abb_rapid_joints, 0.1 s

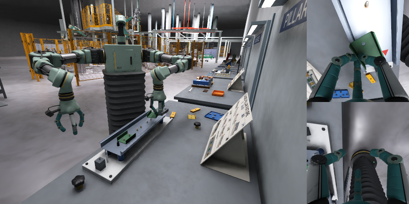R joints 88 50 -101 84 -117 92 -10, 542 -352 135, 0 0 -100, -96 -28 0, 69, tips 0 -42 147, 37 21 147, -37 21 146. L joints 85 27 -98 96 -126 97 -88, 505 111 128, 0 1 -100, -63 -78 -1, 0, tips 0 9 146, 6 -5 144, -5 -5 145. Torso joints 447. Base. Camera 1271 -225 492, -88 35 -33, 37 93 1
T_ROB_R: MoveAbsJ [87.7,50.3,-101.0,84.1,-117.3,91.8,-9.9], vmax, fine, tool0;
T_ROB_R: g_MoveTo 68.7;
T_ROB_R: Set_thumb [0.0,-42.3,146.6];
T_ROB_R: Set_index [36.6,21.1,146.7];
T_ROB_R: Set_middle [-36.7,21.4,146.3];
T_ROB_L: MoveAbsJ [84.6,27.1,-97.8,96.2,-125.8,96.8,-88.2], vmax, fine, tool0;
T_ROB_L: g_MoveTo 0.0;
T_ROB_L: Set_thumb [0.0,8.5,145.8];
T_ROB_L: Set_index [5.6,-4.6,144.4];
T_ROB_L: Set_middle [-4.6,-4.5,145.5];
Set_torso [447.4];
Set_base [0.0,0.0,0.0];

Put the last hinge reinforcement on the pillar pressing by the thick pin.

T_ROB_R: MoveAbsJ [87.7,50.3,-101.0,84.2,-117.3,91.8,-9.8], vmax, fine, tool0;
T_ROB_R: g_MoveTo 68.8;
T_ROB_R: Set_thumb [0.0,-42.7,146.5];
T_ROB_R: Set_index [36.7,21.4,146.6];
T_ROB_R: Set_middle [-36.7,21.6,146.3];
T_ROB_L: MoveAbsJ [84.0,23.9,-99.3,96.7,-125.5,94.6,-94.5], vmax, fine, tool0;
T_ROB_L: g_MoveTo 24.2;
T_ROB_L: Set_thumb [0.0,-14.3,130.7];
T_ROB_L: Set_index [-18.8,10.4,123.7];
T_ROB_L: Set_middle [21.2,12.5,121.6];
